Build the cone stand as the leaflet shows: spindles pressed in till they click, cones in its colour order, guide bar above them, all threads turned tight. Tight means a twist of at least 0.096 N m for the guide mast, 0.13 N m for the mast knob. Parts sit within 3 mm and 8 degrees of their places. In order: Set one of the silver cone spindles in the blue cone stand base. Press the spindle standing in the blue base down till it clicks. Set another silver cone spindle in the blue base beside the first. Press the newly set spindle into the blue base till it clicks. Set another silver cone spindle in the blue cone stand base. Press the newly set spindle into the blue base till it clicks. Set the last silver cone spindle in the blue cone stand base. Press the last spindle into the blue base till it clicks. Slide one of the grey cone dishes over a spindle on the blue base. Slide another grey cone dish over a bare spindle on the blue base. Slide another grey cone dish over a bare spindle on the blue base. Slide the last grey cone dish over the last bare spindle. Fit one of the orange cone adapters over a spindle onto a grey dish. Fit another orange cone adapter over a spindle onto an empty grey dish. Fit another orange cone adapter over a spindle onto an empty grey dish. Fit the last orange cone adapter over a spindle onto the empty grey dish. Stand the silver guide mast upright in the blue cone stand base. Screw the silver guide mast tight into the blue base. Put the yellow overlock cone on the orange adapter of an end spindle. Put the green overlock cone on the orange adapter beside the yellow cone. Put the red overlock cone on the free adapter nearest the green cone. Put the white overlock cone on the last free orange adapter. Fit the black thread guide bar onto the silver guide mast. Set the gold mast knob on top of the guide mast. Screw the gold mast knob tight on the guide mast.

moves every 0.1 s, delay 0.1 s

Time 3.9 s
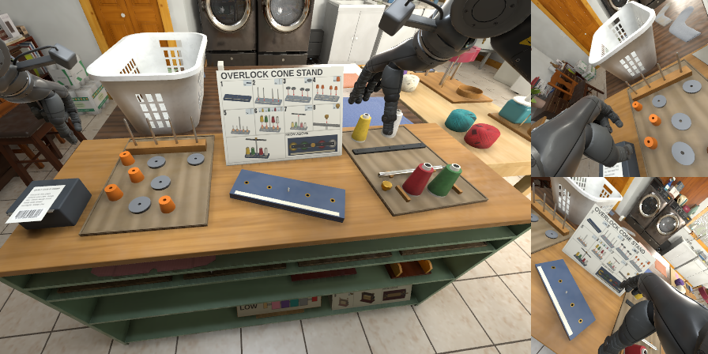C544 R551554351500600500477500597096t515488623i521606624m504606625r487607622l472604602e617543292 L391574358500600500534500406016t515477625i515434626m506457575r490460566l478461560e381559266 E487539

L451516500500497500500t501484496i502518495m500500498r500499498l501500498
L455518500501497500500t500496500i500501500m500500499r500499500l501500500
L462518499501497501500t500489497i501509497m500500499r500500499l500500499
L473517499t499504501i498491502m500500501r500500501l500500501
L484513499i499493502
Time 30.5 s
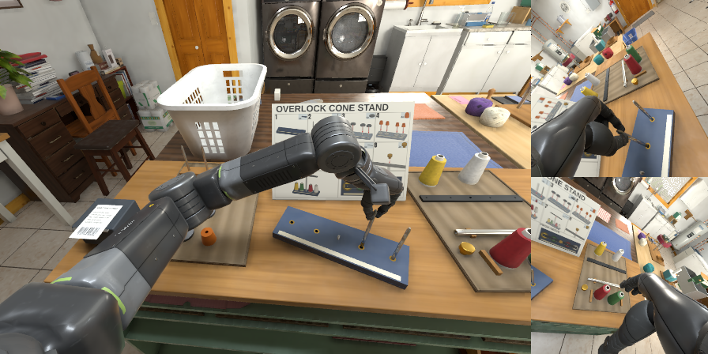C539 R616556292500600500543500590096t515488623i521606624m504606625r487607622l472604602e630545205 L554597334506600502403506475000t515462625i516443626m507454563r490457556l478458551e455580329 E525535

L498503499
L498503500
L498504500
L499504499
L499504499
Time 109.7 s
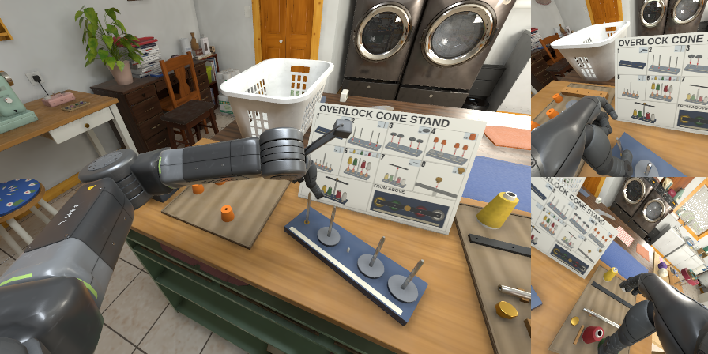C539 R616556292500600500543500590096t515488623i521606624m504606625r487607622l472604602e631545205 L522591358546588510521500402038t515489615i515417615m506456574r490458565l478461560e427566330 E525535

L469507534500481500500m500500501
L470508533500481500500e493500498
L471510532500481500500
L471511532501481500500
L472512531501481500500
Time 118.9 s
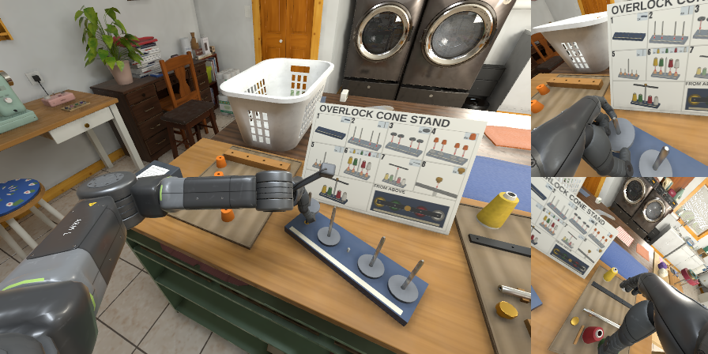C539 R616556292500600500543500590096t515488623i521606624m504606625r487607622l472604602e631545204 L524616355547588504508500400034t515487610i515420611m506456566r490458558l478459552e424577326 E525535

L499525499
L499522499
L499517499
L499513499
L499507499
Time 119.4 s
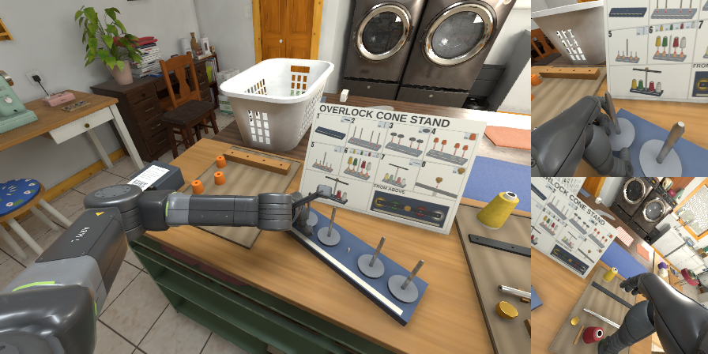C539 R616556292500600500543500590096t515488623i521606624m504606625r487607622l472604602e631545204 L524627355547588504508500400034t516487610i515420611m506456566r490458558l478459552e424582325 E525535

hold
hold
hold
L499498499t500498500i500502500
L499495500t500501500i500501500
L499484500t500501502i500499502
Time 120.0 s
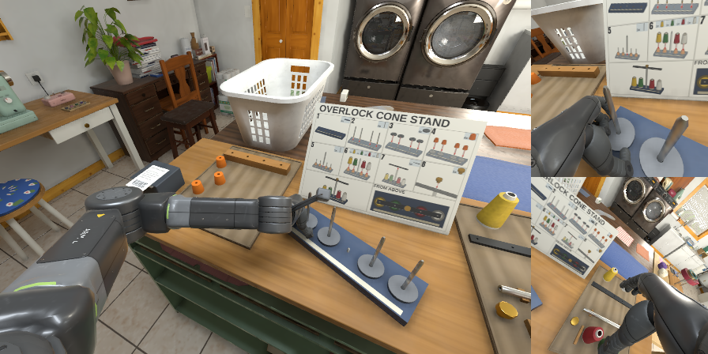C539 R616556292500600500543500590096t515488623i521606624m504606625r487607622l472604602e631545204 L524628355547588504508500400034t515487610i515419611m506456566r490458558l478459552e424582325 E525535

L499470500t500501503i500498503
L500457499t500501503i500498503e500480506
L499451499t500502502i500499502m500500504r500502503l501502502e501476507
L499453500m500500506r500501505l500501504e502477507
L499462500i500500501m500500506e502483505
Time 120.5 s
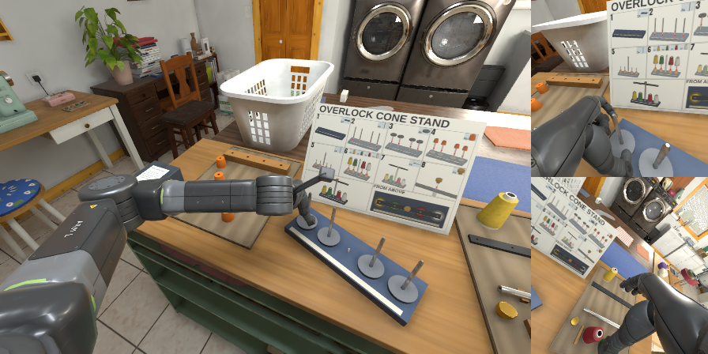C539 R616556292500600500543500590096t515488623i521606624m504606625r487607622l472604602e631545205 L524610355547588504509500400038t515489614i515417615m506456568r490459560l479460554e424573328 E525535

L500477500m500500504r500500503l500500503
L500490499r500500502
Lr500500502l500500502
Lm500500501r500500502
hold
Lt500502503i500497503l501500501
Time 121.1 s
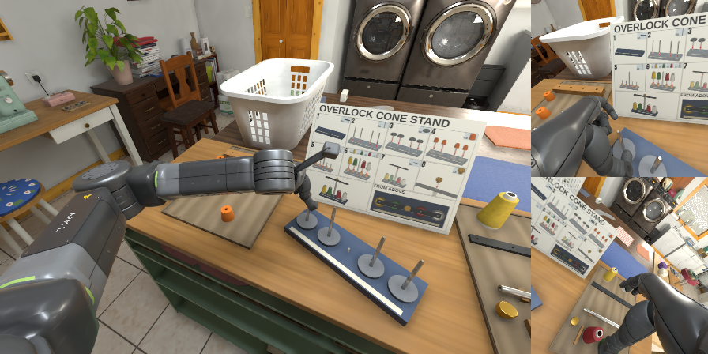C539 R616556292500600500543500590096t515488623i521606624m504606625r487607622l472604602e631545205 L524602355547588504508500400038t515490614i515417616m506457574r490459565l478460559e425571328 E525535

Lt501508508i499490508
Lt500515509i500483508
Lt501517506i501483504l500501500
Lt500513502
Lt500506499
Lt499502499
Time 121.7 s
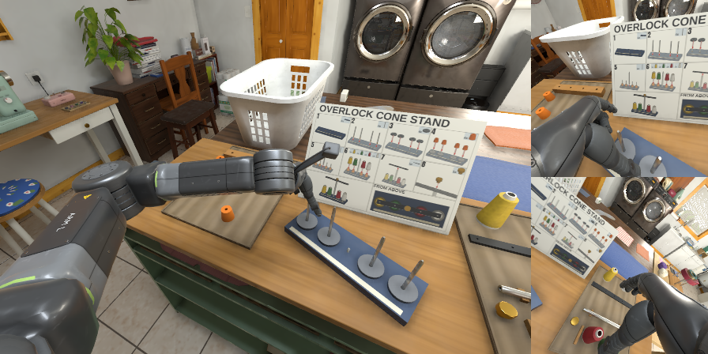C539 R616556292500600500543500590096t515488623i521606624m504606625r487607622l472604602e631545205 L524602355547588504508500400069t516510624i515395624m506457574r490459566l479461559e425571328 E525535

Lt499501500
hold
hold
hold
hold
hold
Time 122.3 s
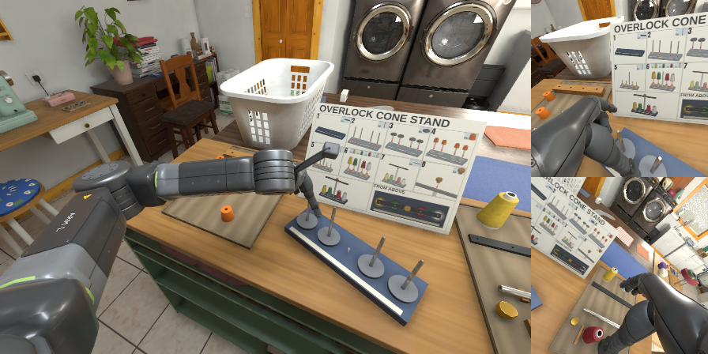C539 R616556292500600500543500590096t515488623i521606624m504606625r487607622l472604602e631545205 L524602355547588504508500400072t515512623i515395624m506457574r490459566l478461559e425571328 E525535

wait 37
L499485500t500495502i500508502
L496473500500502500500t500489502i500513502
L484473503500509500500t500488501i500515501
L471485505500515500500t500489500i500511500
L465494507500518500500t500491499i500510499
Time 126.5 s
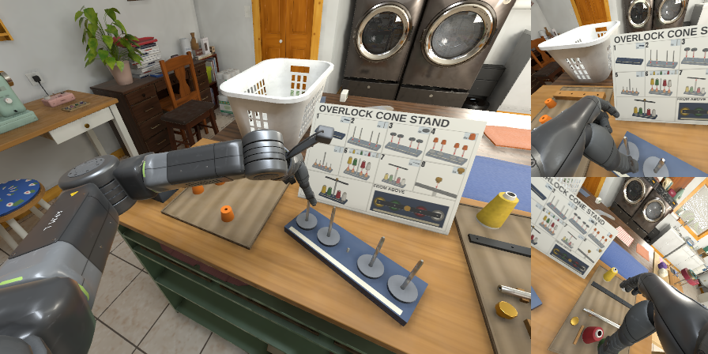C539 R616556292500600500543500590096t515488623i521606624m504606625r487607622l472604602e630545205 L520594356547588500500500400052t515500625i515410626m506457574r490459566l478461559e421567328 E525535

L466501507500518500500t500490500i500511500
L469505507500518500500t500488500i500510500e464493480
L472506506500519500500t500489500i500505500
L474506506500519500500t500499500i500502500
L474507505499519500500t500497499i500507499m500500498r500500498l500500499
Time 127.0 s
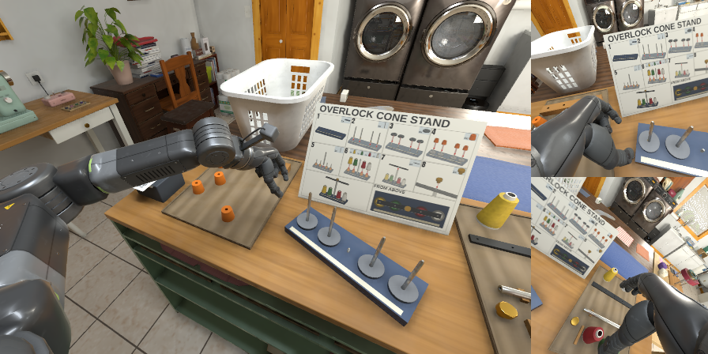C539 R616556292500600500543500590096t515488623i521606624m504606625r487607622l472604602e631545205 L503596359543589483464500407029t515484625i515424625m506457574r490459566l478461559e400564316 E525535

L475507505500518500500t500498500i500501500m499500500r500501500l500500501
L476507505500518499500t500499500i500501500m500500501
L476507505500518500500t500495500i500503500m500500499r499500500l501500500
L477507505500519500500t500498500i500499500m500500501r500500501l501500500
L477508504500519500500m500500501
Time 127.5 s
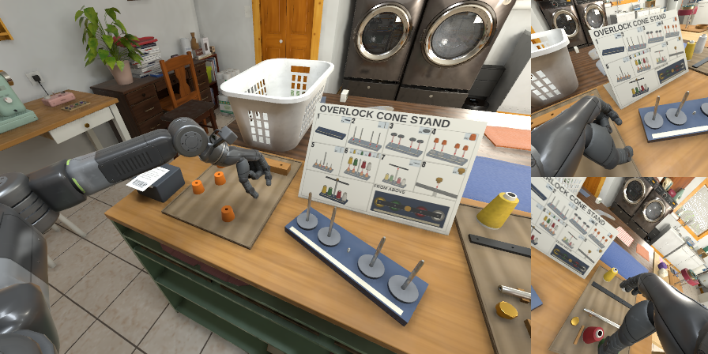C539 R616556292500600500543500590096t515488623i521606624m504606625r487607622l472604602e631545205 L490600361536588470436499423024t515481624i516428625m506457573r490460565l479461559e394564312 E525535

L477510504500519500500m500500501r500500501
L476510504500519500500
L476510504500519500500
L476511505501519500500
L476513505501518500500
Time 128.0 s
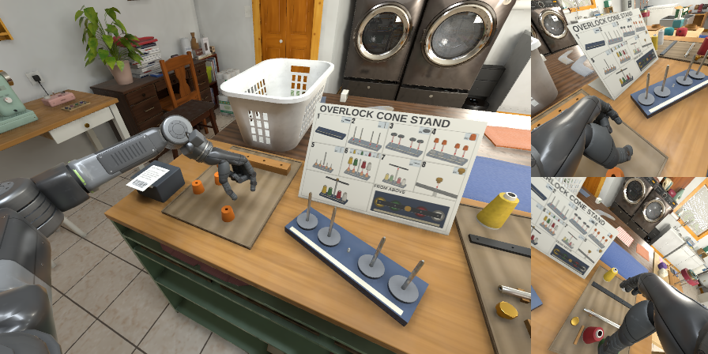C539 R616556292500600500543500590096t515488623i521606624m504606625r487607622l472604602e631545205 L478606364524588460414500449025t515481624i516425625m506457574r490460566l479461560e396567312 E525535

L475514504500517500500
L475515504500517500500
L480516503500514500500
L485516502500510501500e508502506
L492509500500506501500
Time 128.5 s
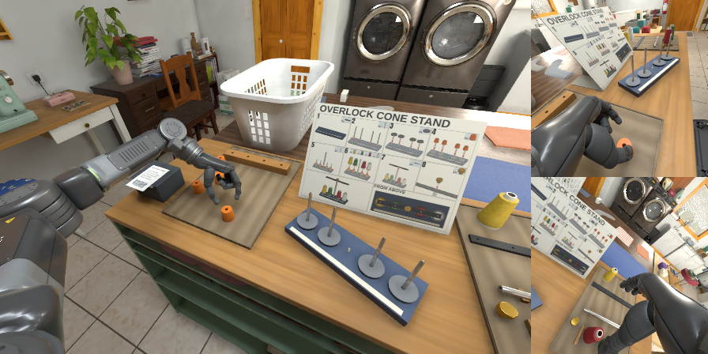C539 R616556292500600500543500590096t515488623i521606624m504606625r487607622l472604602e631545204 L466614365513588454404500472025t515481624i516425625m506457574r490460566l479461560e400571315 E525535

L497502500
hold
hold
L501507499
L501516499
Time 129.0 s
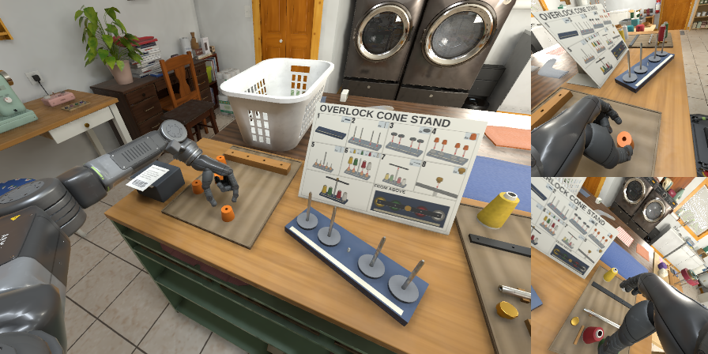C539 R616555292500600500543500590096t515488623i521606624m504606625r487607622l472604602e631545205 L465616366512588454403500475025t515481624i516425625m506457574r490460566l479461560e401571316 E525535

L501520499
L500517499
L500514499
L499510499
L500505499
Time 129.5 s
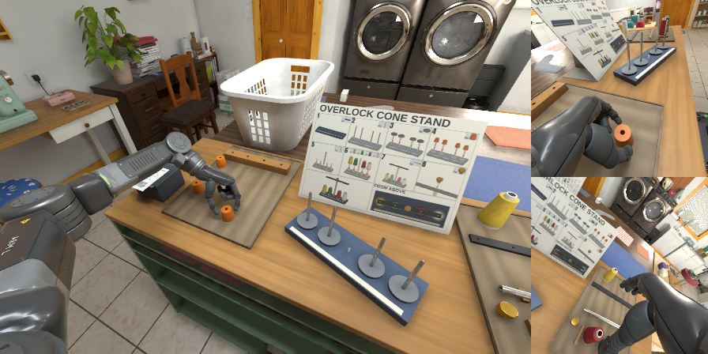C539 R616556292500600500543500590096t515488623i521606624m504606625r487607622l472604602e631545204 L465625366512588454403500474025t515481624i516425625m506457574r490460566l479461560e402574316 E525535

L500501499
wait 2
Lt500495500i500504500
hold
Lt500495500i500504500
Lt500496500i500504500
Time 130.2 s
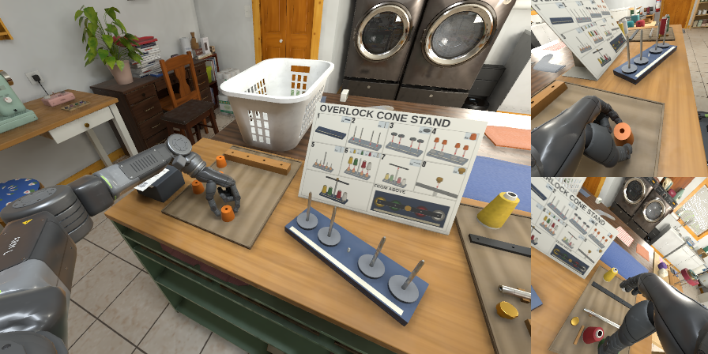C539 R616556292500600500543500590096t515488623i521606624m504606625r487607622l472604602e631545205 L466625366512588454403500474019t515477624i516428625m506457574r490460566l479461560e402574316 E525535

Lt499496500i499504500
Lt500499500i500501500
Lt500495499i500505499m500500499r500500499l500500499
Lt501491498i501510498m500500497r500500497l500500497
L502493498t501490497i501511497m500500497
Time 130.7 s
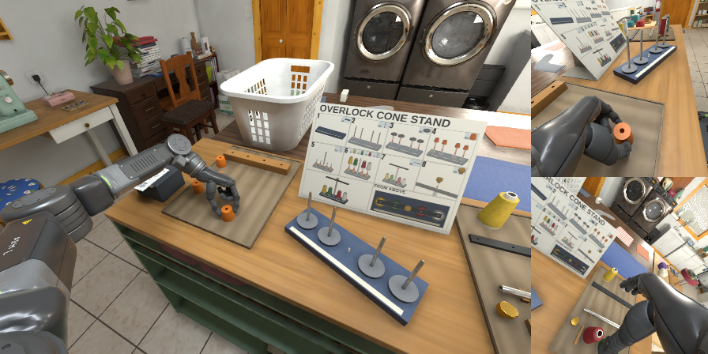C539 R616556292500600500543500590096t515488623i521606624m504606625r487607622l472604602e631545205 L466625366512588454403500474016t515475624i515430625m506457573r490460565l479461558e402574316 E525535

L505482496501501500500t501488497i502512497m500500497r500500497l501500497
L514474491501503500500m500500497r500500497l501499497
L527471484500505500500i501511498m500500497r500500497
L537472479500506500500m500500497r500500497l500500498
L540475477500507500500m500500497r500499497l500500498e510494508
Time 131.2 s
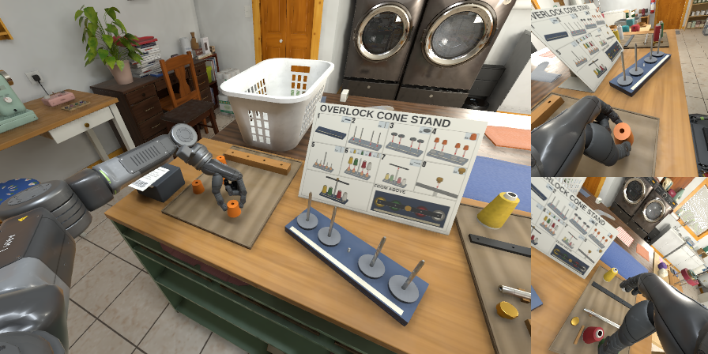C539 R616556292500600500543500590096t515488623i521606624m504606625r487607622l472604602e631545205 L476614360509589454402500480016t515474624i515431625m506457568r490460560l479460554e403572317 E525535

L541477476500508500500e514494510
L542478475499508499500m500500497r500499498l500499498e518496512
L542479475499508499500
L542480475500509500500
L543480475500509500500m500499499r499499499l500499499
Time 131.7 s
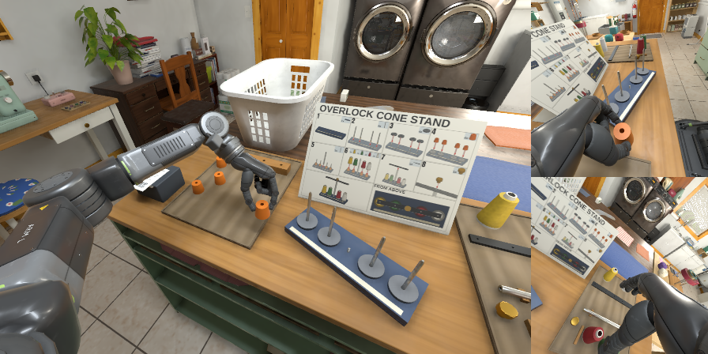C539 R616556292500600500543500590096t515488623i521606624m504606625r487607622l472604602e631545205 L497603348502588453400500495016t515474624i515431625m506457564r490459557l479459552e413570323 E525535

L543482475500509500500
L543483474500510499500e534494514
L543483474500510499500m500499499r500498499e536493513
L543483475500509500500
L543485475500509500500
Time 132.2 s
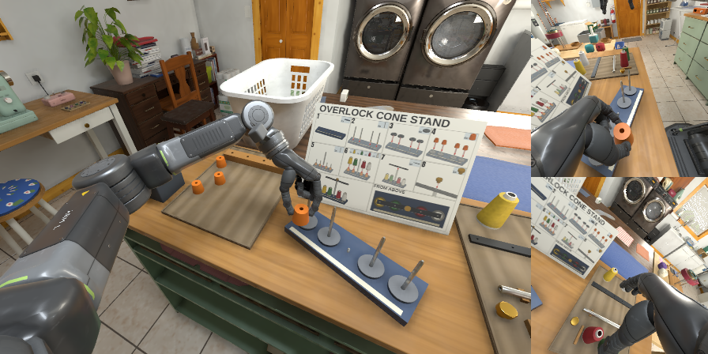C539 R616556292500600500543500590096t515488623i521606624m504606625r487607622l472604602e631545204 L520595335494588453401500513016t515474624i515431625m506455563r490457556l478458551e431568330 E525535

L543485475500509499500
L543486474500509499500
L543487474500509500500e546492502
L544488474500509500500e549489500
L544490474501508499500
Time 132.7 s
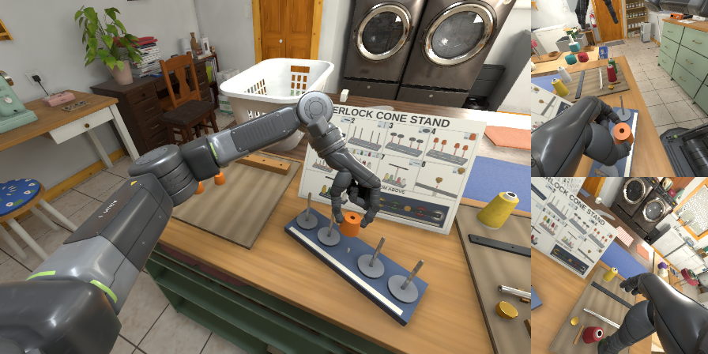C539 R616556292500600500543500590096t515488623i521606624m504606625r487607622l472604602e631545204 L543588322486588455404500529017t515474624i515431625m506455562r490457556l478458551e455564332 E525535

L544492474501508499500
L542494475500507500500
L540498476500506500500
L533505479500505499500
L522511485500503499500e525501490
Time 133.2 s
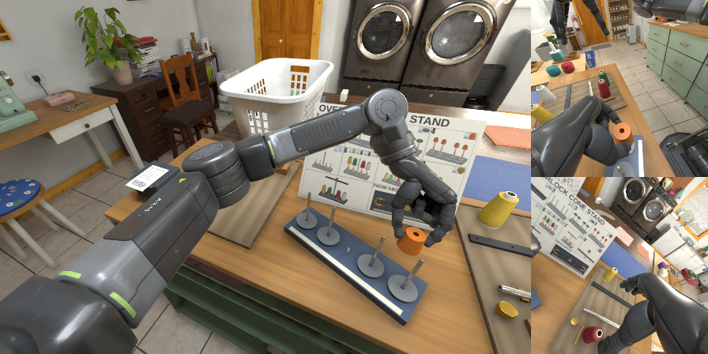C539 R616556292500600500543500590096t515488623i521606624m504606625r487607622l472604602e630545205 L564587309480588457409500541017t515474624i515431625m506455562r490457556l478458551e479562327 E525535

L511511492500502499500
L503505497
hold
hold
L499499499
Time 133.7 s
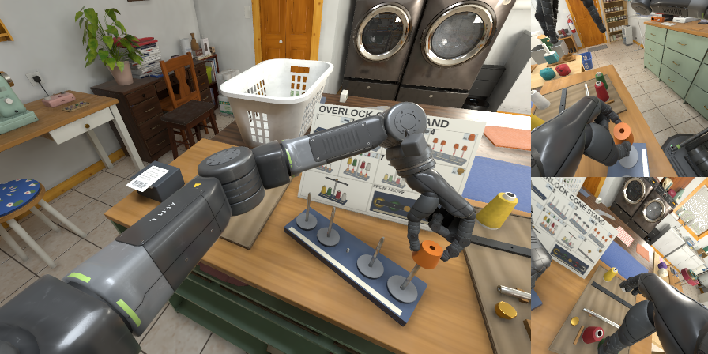C539 R616556292500600500543500590096t515488623i521606624m504606625r487607622l472604602e630545205 L567591308480588458410500543017t515474624i515431625m506455562r490457556l478458551e482563325 E525535

L499500499
L499502500
L498504500
L498505500
L498505500
L499505500
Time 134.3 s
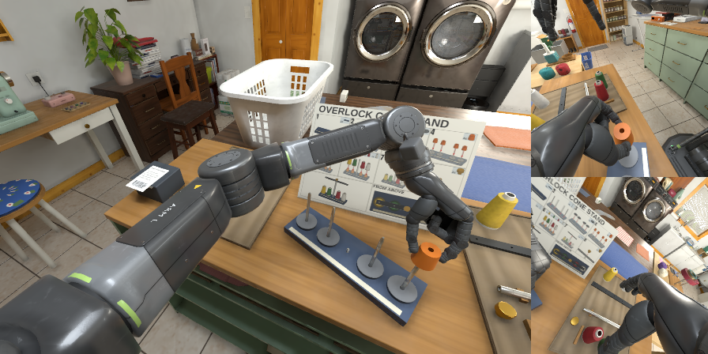C539 R616556292500600500543500590096t515488623i521606624m504606625r487607622l472604602e630545205 L567593308480588457410500543017t515474624i515431625m506455562r490457556l478458551e482565325 E525535

L499505499
L499504499
L498503500
hold
hold
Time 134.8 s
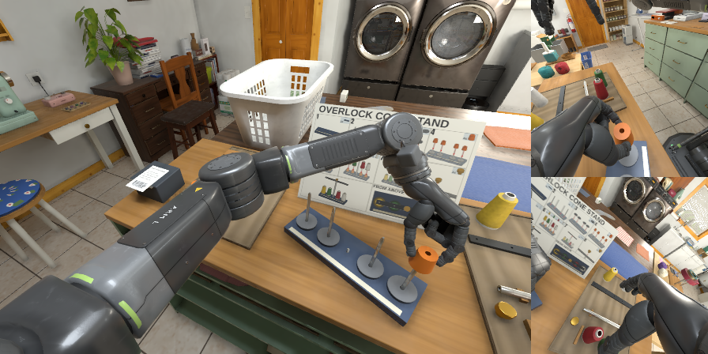C539 R616556292500600500543500590096t515488623i521606624m504606625r487607622l472604602e630545205 L567595308480588458410500543017t515474624i515431625m506455562r490457556l478458551e481566325 E525535

L499499499
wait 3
L498498499
hold
hold
L498499500
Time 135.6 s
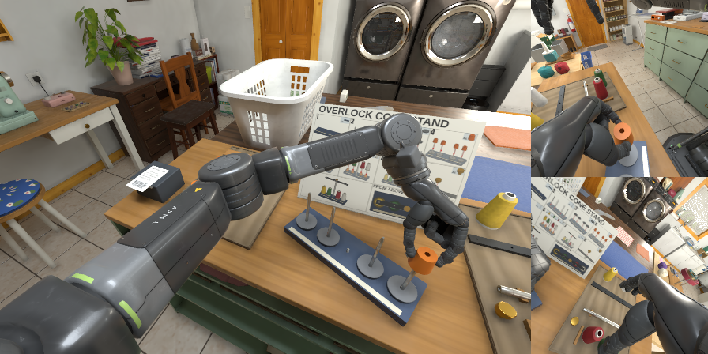C539 R616556292500600500543500590096t515488623i521606624m504606625r487607622l472604602e630545205 L567595308480588458410500543017t515474624i515431625m506455562r490457556l478458551e481566325 E525535

hold
L498501500
L499513499
L499526499
L499535499
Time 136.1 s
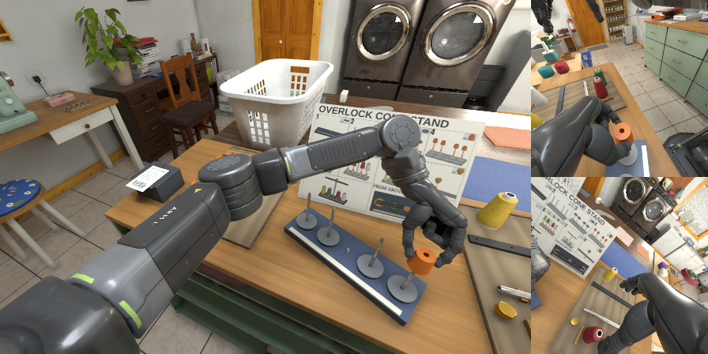C539 R616556292500600500543500590096t515488623i521606624m504606625r487607622l472604602e630545205 L567599308480588458410500543017t515474624i515431625m506455562r490457556l478458551e481569325 E525535

L498536500e500516497
L498533500
L498526500
L499522499
L499517499
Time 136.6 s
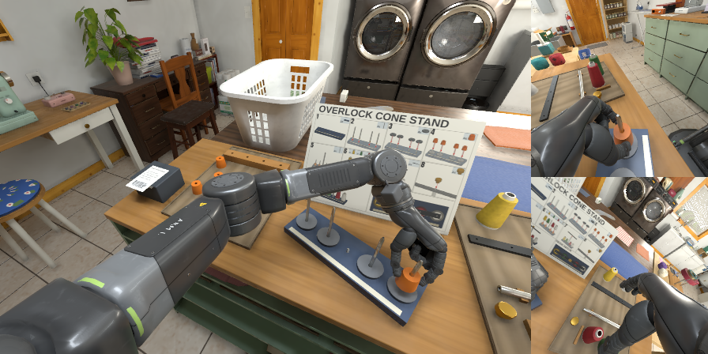C539 R616556292500600500543500590096t515488623i521606624m504606625r487607622l472604602e630545205 L567616308480588457410500543017t515474624i515431625m506455562r490457556l478458551e481577323 E525535

L499510499
hold
hold
hold
L499499500
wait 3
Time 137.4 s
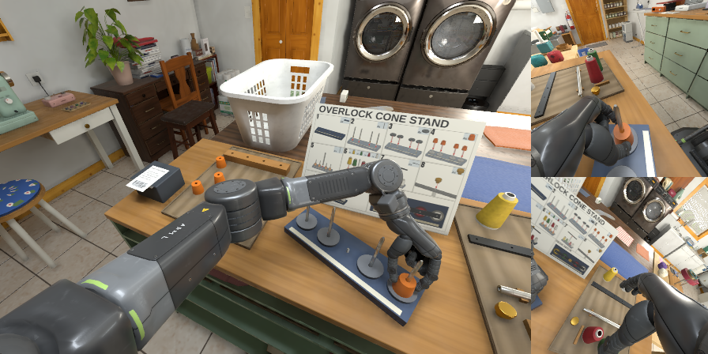C539 R616556292500600500543500590096t515488623i521606624m504606625r487607622l472604602e630545205 L567620308480588457410500543017t515475624i515431626m506455562r490457556l478458551e481578323 E525535

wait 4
Lt500492499i501509498
Lt500498500i500502500
L498500499t500501500i500499500
Lt500501500i500499500
Lt500502500i500498500
Lt500502500i500498500
Lt500505500i500495500m500501502r500501502l500501501
L499499500t500504500i500497500m500501507r500502504l500501504
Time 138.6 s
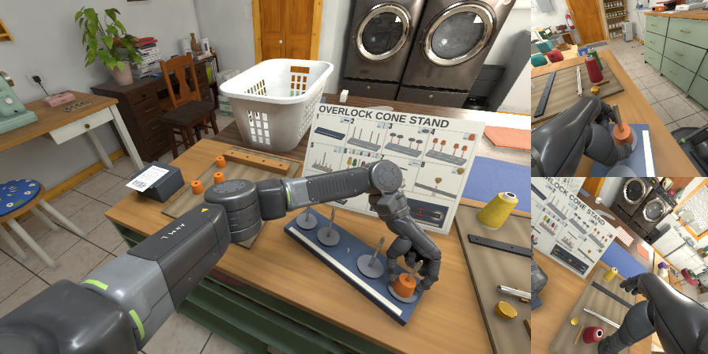C539 R616556292500600500543500590096t515488623i521606624m504606625r487607622l472604602e630545205 L567620308480588458410500543023t515478624i515427626m506455563r490457556l478459551e481578323 E525535

Lm500502507r500503505l500501503
Lm500501507r500501506l501501505
Lm500500505
L499498499r500500504l500500503
L499495499l500500502
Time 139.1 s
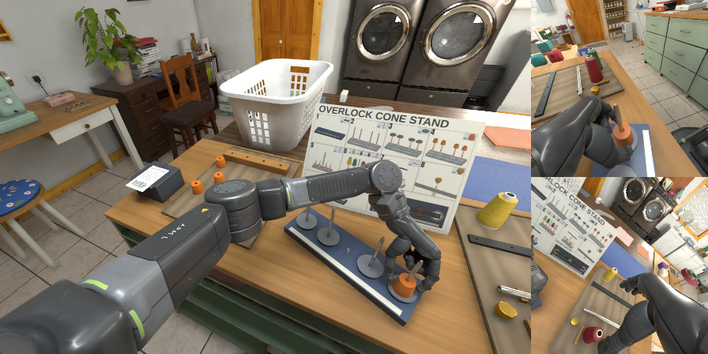C539 R616556292500600500543500590096t515488623i521606624m504606625r487607622l472604602e630545205 L567620308480588457410500543025t515481624i515425626m506457573r490459564l478460557e481578323 E525535

L499481499m500500501
L498466499r500500501
L498454499l501500501
L497448501500499500500e500473506
L492448506500497500500e493472508
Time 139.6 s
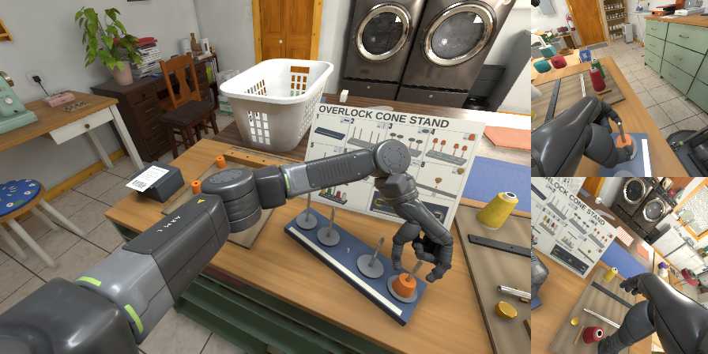C539 R616556292500600500543500590096t515488623i521606624m504606625r487607622l472604602e630545205 L567602308481588458409500542025t515481624i515425626m506457574r490460566l479460559e480570325 E525535

L483454513500494500500
L470467523499490500500
L461480532499488500500
L456491536500486500500e450498512
L455495536500484500500e448498509
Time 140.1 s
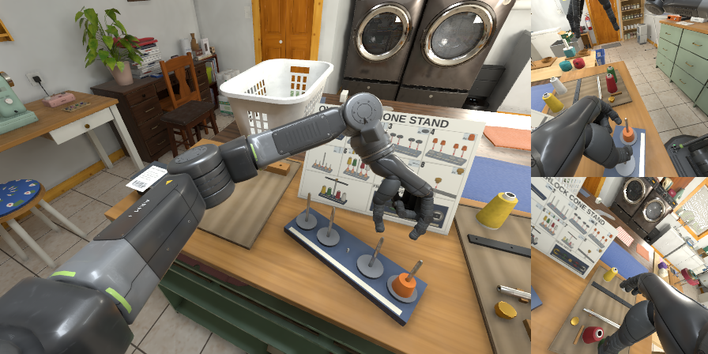C539 R616556292500600500543500590096t515488623i521606624m504606625r487607622l472604602e630545205 L555588319487588455404501528025t515481624i515425626m506457574r490460566l479460559e468564330 E525535

L455498536500483500500e448500505
L456499536500483500500e451502501
L456501536500482500500e452502498
L456502536500481500500e453501495
L456503535500481500500e454501492
